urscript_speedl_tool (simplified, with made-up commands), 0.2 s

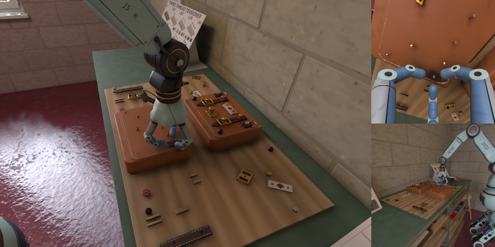R -29 425 441, 2 100 1, 93 -2 37, 33, tips 0 -25 132, 21 12 133, -21 12 133. Base. Camera 503, 2 63 78, 100 -3 0

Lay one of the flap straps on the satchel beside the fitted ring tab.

speedl(in_tool([-0.098, -0.025, -0.073, 0.04, 0.00, -0.41]), a=5)
rq_move(185)
set_thumb([0.000, 0.000, 0.000])
set_index([0.000, 0.000, 0.000])
set_middle([0.000, 0.000, 0.000])
set_base([0.000, 0.000, 0.00])
